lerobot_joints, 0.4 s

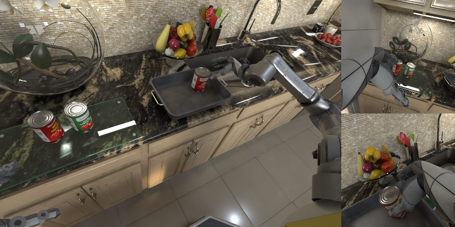R joints -37 56 54 119 -140 59 -84, 403 -686 142, 79 1 -61, 7 -99 8, 95, tips 10 -4 134, 25 107 136, 7 106 135, -11 107 131. L joints 57 46 -28 90 -94 54 -142, 671 38 259, -8 -75 -65, -95 26 -18, 104, tips 9 10 133, 25 -112 135, 6 -113 135, -11 -113 131. Torso joints 725. Camera 431 53 619, 12 -63 -77, -94 -31 11
{"right_j1.pos": -37.1, "right_j2.pos": 55.7, "right_j3.pos": 54.1, "right_j4.pos": 118.9, "right_j5.pos": -139.9, "right_j6.pos": 58.5, "right_j7.pos": -83.8, "right_grip.pos": 92, "right_thumb_x.pos": 9.6, "right_thumb_y.pos": -4.5, "right_thumb_z.pos": 133.6, "right_index_x.pos": 24.7, "right_index_y.pos": 106.9, "right_index_z.pos": 135.6, "right_middle_x.pos": 6.6, "right_middle_y.pos": 106.4, "right_middle_z.pos": 135.4, "right_ring_x.pos": -11.3, "right_ring_y.pos": 107.4, "right_ring_z.pos": 131.4, "left_j1.pos": 56.9, "left_j2.pos": 45.5, "left_j3.pos": -28.5, "left_j4.pos": 90.2, "left_j5.pos": -94.0, "left_j6.pos": 53.8, "left_j7.pos": -142.5, "left_grip.pos": 100, "left_thumb_x.pos": 8.8, "left_thumb_y.pos": 9.9, "left_thumb_z.pos": 133.1, "left_index_x.pos": 24.9, "left_index_y.pos": -112.5, "left_index_z.pos": 134.8, "left_middle_x.pos": 6.5, "left_middle_y.pos": -112.5, "left_middle_z.pos": 135.3, "left_ring_x.pos": -11.4, "left_ring_y.pos": -113.2, "left_ring_z.pos": 131.3, "t1.pos": 725.3}

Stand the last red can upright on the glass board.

{"right_j1.pos": -31.2, "right_j2.pos": 55.2, "right_j3.pos": 45.8, "right_j4.pos": 116.3, "right_j5.pos": -147.0, "right_j6.pos": 57.2, "right_j7.pos": -81.5, "right_grip.pos": 82, "right_thumb_x.pos": 10.6, "right_thumb_y.pos": 0.5, "right_thumb_z.pos": 133.7, "right_index_x.pos": 24.7, "right_index_y.pos": 102.9, "right_index_z.pos": 135.6, "right_middle_x.pos": 6.6, "right_middle_y.pos": 101.4, "right_middle_z.pos": 135.4, "right_ring_x.pos": -11.3, "right_ring_y.pos": 102.4, "right_ring_z.pos": 131.3, "left_j1.pos": 56.9, "left_j2.pos": 45.5, "left_j3.pos": -28.4, "left_j4.pos": 90.3, "left_j5.pos": -93.9, "left_j6.pos": 53.8, "left_j7.pos": -142.4, "left_grip.pos": 100, "left_thumb_x.pos": 8.8, "left_thumb_y.pos": 9.9, "left_thumb_z.pos": 133.1, "left_index_x.pos": 24.9, "left_index_y.pos": -112.5, "left_index_z.pos": 134.8, "left_middle_x.pos": 6.5, "left_middle_y.pos": -112.5, "left_middle_z.pos": 135.3, "left_ring_x.pos": -11.4, "left_ring_y.pos": -113.2, "left_ring_z.pos": 131.3, "t1.pos": 725.3}
